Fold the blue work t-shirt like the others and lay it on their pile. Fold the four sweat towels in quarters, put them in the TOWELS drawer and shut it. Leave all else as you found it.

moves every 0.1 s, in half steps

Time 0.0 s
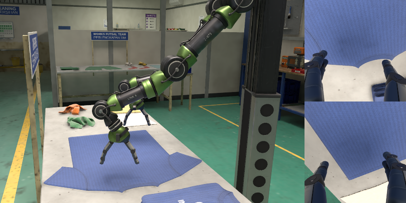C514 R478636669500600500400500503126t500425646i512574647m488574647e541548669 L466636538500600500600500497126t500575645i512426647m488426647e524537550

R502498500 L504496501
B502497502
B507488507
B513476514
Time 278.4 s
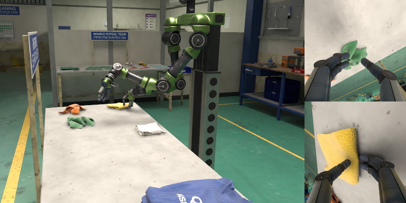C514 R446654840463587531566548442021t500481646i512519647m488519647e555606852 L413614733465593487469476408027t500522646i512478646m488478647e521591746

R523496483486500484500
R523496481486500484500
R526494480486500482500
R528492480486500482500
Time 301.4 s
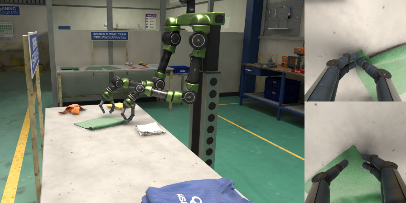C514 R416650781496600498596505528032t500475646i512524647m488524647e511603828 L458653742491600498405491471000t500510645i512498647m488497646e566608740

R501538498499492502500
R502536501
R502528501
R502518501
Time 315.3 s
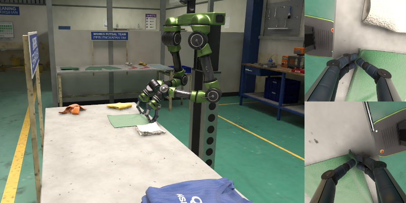C514 R482656802489599496599511504000t500493645i512508648m488510645e561601870 L501656746489599496410489458000t500510644i512498647m488497646e605603730

hold
hold
hold
R504502501t500525485i500476487 L504500501t500476487i500521488m500518490
R506502502t500514491i500486492m500492496 L506500502t500486492i500510493m500508494
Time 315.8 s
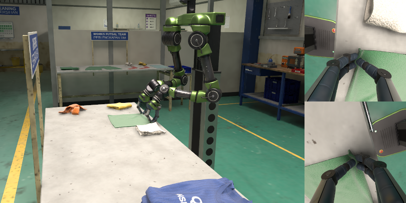C514 R482656802490599496599511504000t500493645i512508648m488510645e561601870 L501657747490599496410489458000t500510644i512498647m488497646e605603730

R508502502t500493499i500507498m500508500 L508498502t500506499i500488499m500488500
R508500502t500477500i500521498m500520501 L507498504t500520501i500475499m500477500
R510500501t500475501i500522499m500522501 L507498504t500524502i500476500m500476501
R510498501t500479501i500520500m500521501 L507498504i500478500m500478501
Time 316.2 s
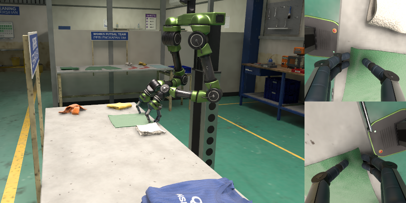C514 R484656802490599496599510504037t500472645i512526646m488525646e562601872 L503656747490599496410489458035t500528645i512476646m488476646e606603729

R510500501t500492500i500509500m500516500 L507498504t500508500i500489500m500489500
R508500500m500512501 L507500504i500494500m500494500
R508500500m500509501 L507500504t500499500i500497500m500497500
R508500500 L509500504
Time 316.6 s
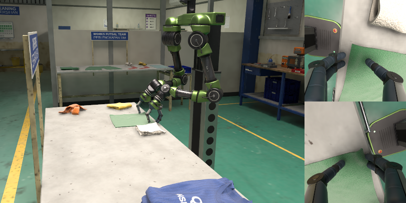C514 R485656802490599496599510504049t500467645i512531646m488536646e561600873 L504656748490599496410489458047t500533645i512469646m488469646e607602728

R508500500m500504501 L509500504
R508500500m500502501 L509500504i500498501
R508500500 L507498504
R508500500m500500501 L508498502
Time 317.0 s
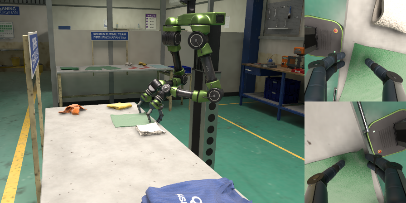C514 R486656802490599496599510504050t500467645i512531646m488536646e561600874 L505656748490599496410489458047t500532645i512468647m488468646e607602727

Rm500499501 L506500502m500501500
hold
R502502501m500499501
Rm500499501 Li500500501
Rm500498501
L500500500
R500496500 L500496500i500499500
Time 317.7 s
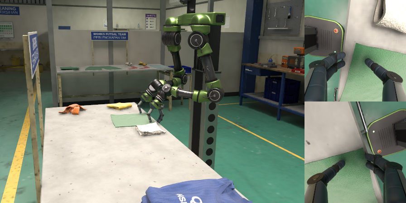C514 R487656802490599496599510504048t500467645i512531646m488532647e561600875 L506656749490599496410489458046t500532645i512469647m488469646e608602727

R500488500502498501500m500499500 L500486500
R500476500m500499500 L498474499501500498500i500500499
R498464499502496499500 L498464499501502498500
R494456498501494498500 L494458498501502496500
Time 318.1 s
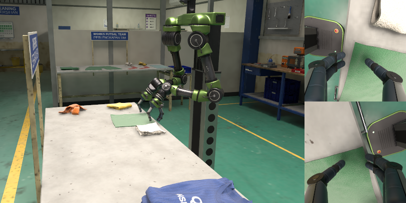C514 R487652802490599496599510505047t500467645i512531646m488532647e561600874 L506652748491600497410490459047t500532645i512469647m488469646e607602727

R490454499501492496500m500499499 L490454497501504496500
R480456497501490496500 L479454493501506496500
R465458491503488495500 L466458489501506496500
R452462487503486495500 L452462485502506494500
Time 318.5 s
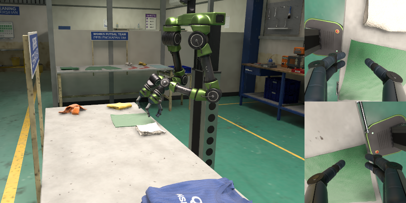C514 R484645802493600497599507510047t500467645i512531646m488530646e561601870 L503645747493600498408492461046t500532645i512469646m488469646e604603730

R442466485503486495500 L440468482502506494500
R438474484503486497500 L437476480502506494500
R439484482503488497500 L439484480502504494500
R440490482501490496500 L441490481501504496500
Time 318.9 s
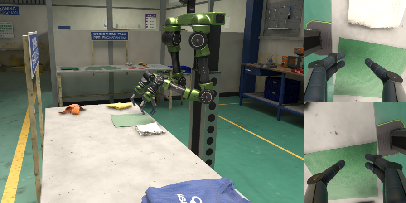C514 R474640799496600498598504519047t500467645i512531646m488530646e556605859 L492640744496600499407496464046t500532645i512469646m488469646e593607736

R442494483501490496500 L442494483
R444494483501490498500 L442494483501504498500
R445494482501490498500 L442496483
R447496482501492498500 L445496482501502498500
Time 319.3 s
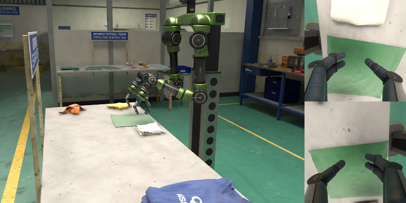C514 R464639796498600499597502525047t500467645i512531646m488530646e548607851 L482640741498600499406498466046t500532645i512469646m488469646e582608738

R451496483502492499500 L450498485501502498500
R458498485 L458498487501502498500
R468498490500494500500 L466498489
R477498492 L477498492
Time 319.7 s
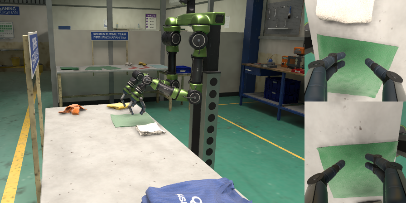C514 R456639793499600500596501528047t500467645i512531646m488530646e541608845 L474640739500600500406500467046t500532645i512469646m488469646e573608739

R488498497500498500500
L498498499
hold
hold
hold
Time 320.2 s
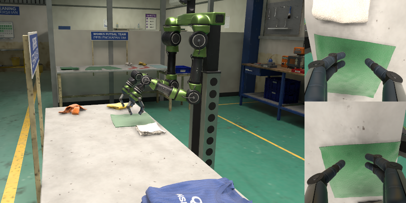C514 R454639793500600500596500529047t500467645i512531646m488530646e540608844 L472639738500600500406500467046t500532645i512469646m488469646e572608739

hold
R502500499
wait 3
R508512502 L502512501500502500500
R512528501 L504528499500504500500
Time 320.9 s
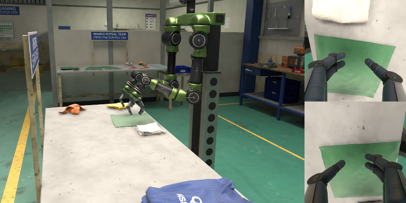C514 R454639793500600500596501529047t500467645i512531646m488530646e540608844 L472640738500600500405500467046t500532645i512469646m488469646e572608739

R518544503500502500500 L506544500500506500500
R520554501 L509554498500506500500
R522560502 L509560498500506500500
R524562502500502500500 L509560498500506500500
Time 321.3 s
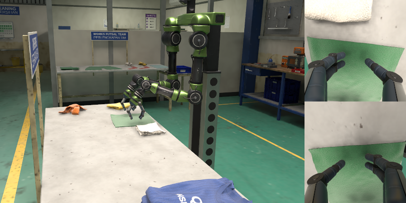C514 R457648793500600500596500528047t500467645i512531646m488530646e544608847 L473648738500600500404500471046t500532645i512469646m488469646e575608739

R520554501 L509554498
R518546503500504500500 L508544500500504500500
R512528501 L506528500
hold
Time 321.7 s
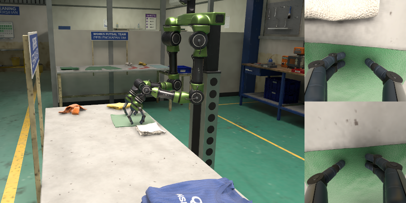C514 R460656793500600500596500527047t500467645i512531646m488530646e546608849 L474656738500600500404500473046t500532645i512469646m488469646e577608739

R504504501m500501500
hold
Rt500501501i500501501m500502501 Li500500501m500500501
hold
Rt500505501i500496501m500496501 Lt500495500i500504500m500504500
Rt500505500 Li500505500m500505500
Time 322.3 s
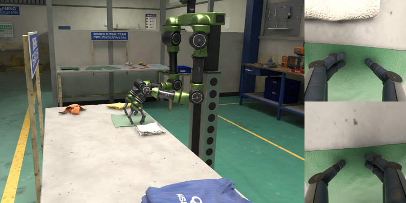C514 R460656793500600500596500527043t500469646i512530647m488529647e546608849 L474656738500600500404500473043t500530645i512470646m488470646e577608739

Rt500506499i500495500m500495500
Rt500506500i500495500m500495500 Lt500495500i500504500m500504500
Rt500505500i500495500m500495500 Li500504500m500504500
Rt500505500i500495500m500495500 Lt500495500i500504500m500504500
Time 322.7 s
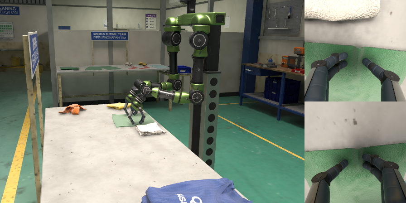C514 R460656793500600500596500527032t500475646i512524646m488524647e546608849 L474656738500600500404500473034t500525645i512475646m488475646e577608739

Rt500505500i500495500m500495500 Lt500496500i500504500m500504500
Rt500505500i500496500m500495500 Lt500496500i500504500m500504500
Rt500505500i500496500m500495500 Lt500496500m500504500
Rt500505500i500496500m500495500 Lt500496501i500504501m500504501
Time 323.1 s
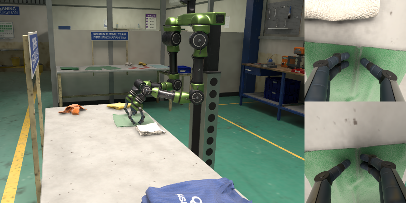C514 R460656793500600500596500527021t500481645i512519646m488518646e546608849 L474657738500600500404500473025t500521645i512479646m488479646e577608739

Rt500505500i500496500m500495500 Lt500496501m500504501
Rt500505500i500496500m500495500 Lt500496501i500504501m500504501
Rt500505500i500496500m500495500 L502506501t500495500i500505500m500505500
Rt500505500m500495500 Lt500494500i500505500m500505500
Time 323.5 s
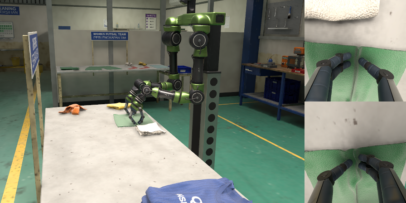C514 R460656793500600500596501526012t500486645i512515646m488513647e546608849 L474656738500600500404500473015t500516646i512483646m488483647e577608739

Rt500505500i500496500m500495500 Lt500494500i500505500m500505500
Rt500505500m500495500 Lt500495500i500504500m500505500
Rt500505500i500496501m500495500 Lt500494500i500505500m500505500
Rt500505500i500496501m500495500 Lt500496500i500505500m500506500
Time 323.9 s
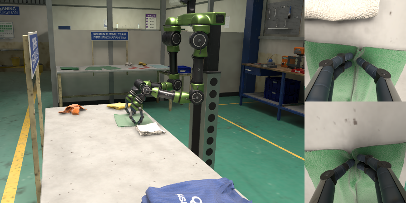C514 R460656793500600500596501527004t500490646i512512647m488510647e546608849 L474656738500600500404500473008t500511646i512487647m488486647e577608739

Rt500505500m500494500 Lt500499499i500505500m500506499
R499506502500500500500t500501500i500494500m500493500 Lt500500499i500506500m500502499
Rt500500499i500494499m500498499 Li500506499
Ri500493499 Li500507499
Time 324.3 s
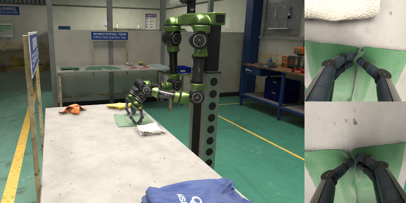C514 R460656793499600499596501527002t500489646i512509647m488508648e546608849 L474656738500600500404500473007t500512646i512490647m488487647e577608739

Ri500493499 Lt500498499i500502499m500502499
Ri500498499m500498499 Lt500489495i500509496m500509497
Rt500511495i500492496m500490496 Lt500480490i500516492m500516493
Rt500521489i500485492m500483492 Lt500474485i500521489m500521490
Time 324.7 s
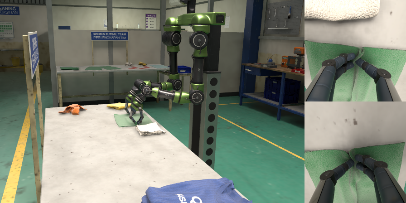C514 R460656793499600499596501526000t500490645i512507647m488508647e546608849 L474656738500600500404500473000t500509644i512492646m488492645e577608739

Rt500527484i500479489m500478489 Lt500477487i500520490m500517492
Rt500526485i500480490
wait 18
R502492501 L502492501
R502478501 L502478501
R501460502 L502460499
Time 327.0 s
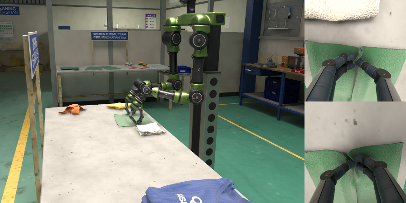C514 R460656793500600499596500527000t500492644i512505646m488506646e546608849 L474655738500600500404500473000t500508643i512492646m488493644e577608739

R501446502 L502444499
R501434502 L506430502
R502428501 L508424502
R502424501 L508424502
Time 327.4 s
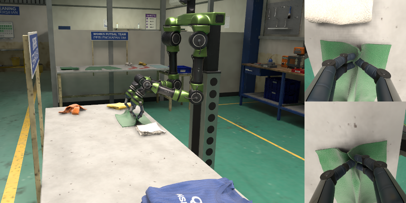C514 R460645793499600499596501526000t500492644i512505646m488507646e545608848 L475645738500600500404500473000t500508643i512492646m488493644e576608739

R502426501 L508426502
R505428503501498498500 L514428504501498498500
R511428505501496496500 L519428507502498494500
R519428507502496494500 L529430509502496494500
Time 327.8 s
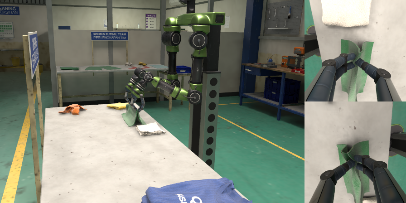C514 R461633794500600499596500527000t500492644i512505646m488507646e543608846 L477632738501600500404501472000t500508643i512492646m488493644e573608739

R527430509504496493500 L536432511502496492500
R532436510504496493500 L544440514502496492500
R534442511502496492500 L546446514502496492500
R530454512502496494500 L540456512
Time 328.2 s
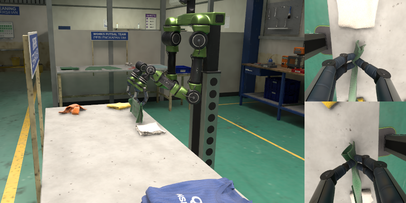C514 R466621795504600501595496530000t500492644i512505646m488507646e540608844 L483621740505600502405505470000t500508643i512492646m488493644e572608739

R524464510 L532466510501498496500
R517478506 L521480507
hold
R504496501501500498500
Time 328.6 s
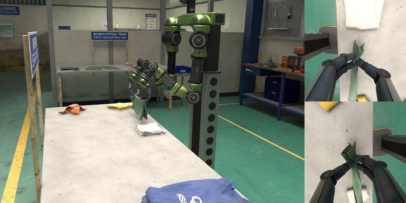C514 R469617796505600501595494531000t500492644i512505646m488507646e540608844 L487617742506600502405506470000t500508643i512492646m488493644e572608739

hold
hold
hold
hold
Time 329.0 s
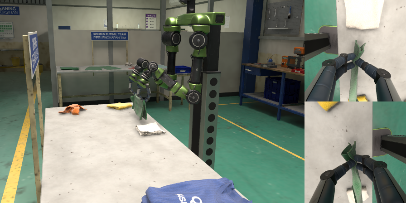C514 R469617796506600502595494531000t500492644i512505646m488507646e539608844 L487617742506600502405507470000t500508643i512492646m488493644e572608739

hold
hold
hold
hold
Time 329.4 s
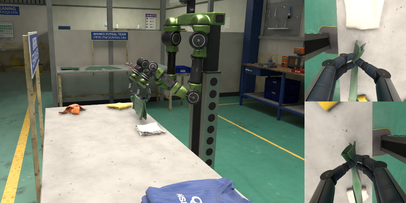C514 R469617796506600502595494531000t500492644i512505646m488507646e539608844 L487617742506600502405507469000t500508643i512492646m488493644e572608739

hold
hold
hold
hold
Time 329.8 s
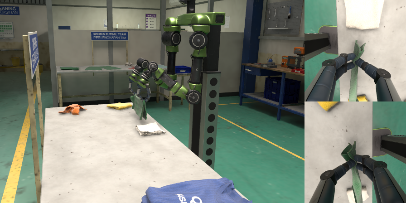C514 R469617796506600502595494531000t500492644i512505646m488507646e539608844 L487617742506600502405507469000t500508643i512492646m488493644e572608739

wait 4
R508500502501500498500 L508498502501500498500
R513500505 L513498505
R519498507501500496500 L519498507501498496500
R523498508503500495500 L523500508502498494500
